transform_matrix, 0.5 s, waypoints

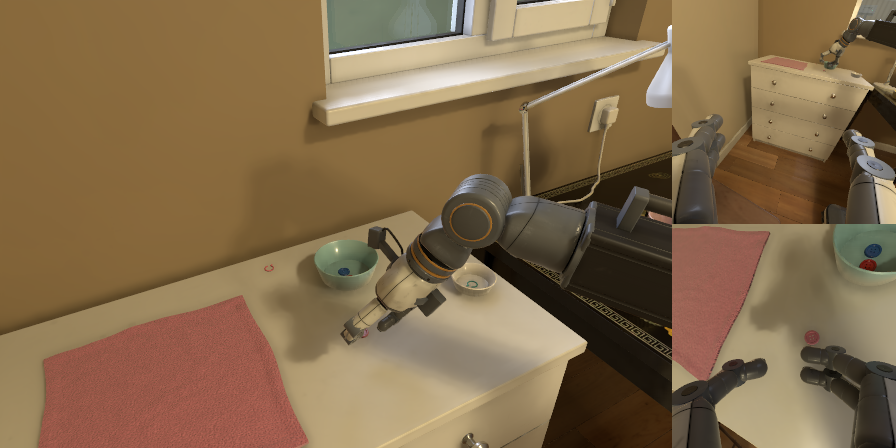R 497 -758 52, 36 -38 -85, -90 -37 -22, 31, tips 0 -25 129, 12 24 131, -12 23 131. L 592 27 82, 20 -94 -27, -97 -23 9, 126, tips 0 75 145, 12 -74 147, -12 -74 147. Camera 727 -340 515, -36 -77 -52, -89 44 -4
right matrix: 0.233 -0.902 0.364 0.497 -0.849 -0.371 -0.375 -0.758 0.474 -0.222 -0.852 0.052; gripper: 0.031; thumb: 0.000 -0.025 0.129; index: 0.012 0.024 0.131; middle: -0.012 0.023 0.131
left matrix: 0.147 -0.968 0.201 0.592 -0.246 -0.233 -0.941 0.027 0.958 0.089 -0.273 0.082; gripper: 0.126; thumb: 0.000 0.075 0.145; index: 0.012 -0.074 0.147; middle: -0.012 -0.074 0.147

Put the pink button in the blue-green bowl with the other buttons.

right matrix: 0.241 -0.902 0.358 0.476 -0.856 -0.371 -0.359 -0.763 0.457 -0.220 -0.862 0.052; gripper: 0.032; thumb: 0.000 -0.024 0.129; index: 0.012 0.024 0.130; middle: -0.012 0.024 0.131
left matrix: 0.146 -0.969 0.201 0.592 -0.246 -0.233 -0.941 0.027 0.958 0.088 -0.273 0.082
